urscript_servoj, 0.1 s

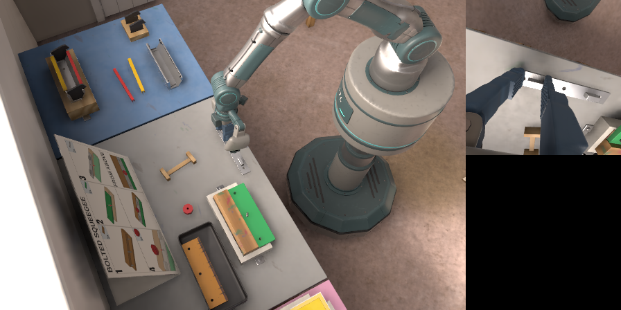R joints -9 48 101 5 32 -15, 582 96 867, -1 4 -100, -35 94 4, 34. Torso joints 244. Base. Camera 665 822 2111, -7 -46 -88, -99 12 1
servoj([-0.1541, 0.8292, 1.7570, 0.0805, 0.5571, -0.2679])
rq_move(158)
set_torso([0.244])
set_base([0.000, 0.000, 0.0000])

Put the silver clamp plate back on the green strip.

servoj([-0.1533, 0.8303, 1.7560, 0.0798, 0.5584, -0.2680])
rq_move(254)
